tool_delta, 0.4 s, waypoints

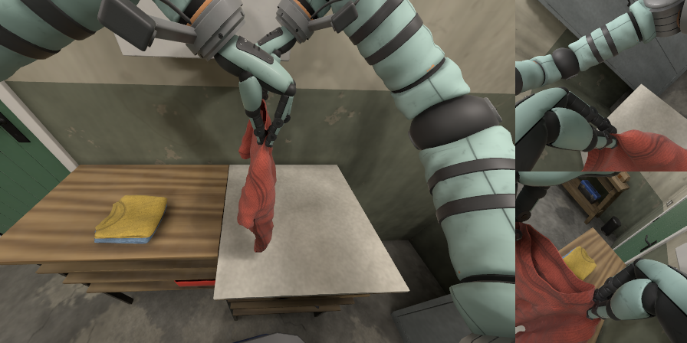R 10 127 336, 3 100 0, -100 3 -5, 0, tips 11 36 105, 19 44 106, 4 44 106. L 16 128 210, 3 100 0, -100 3 -5, 0, tips 13 -35 106, 19 -44 106, 2 -40 105. Base. Head -12 33. Camera 510, 2 68 73, 100 -4 0

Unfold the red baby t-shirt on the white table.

R501504499t504527488i497484492m500491495 L501504500500500500501t503473488i496518492m502507497 B500497500
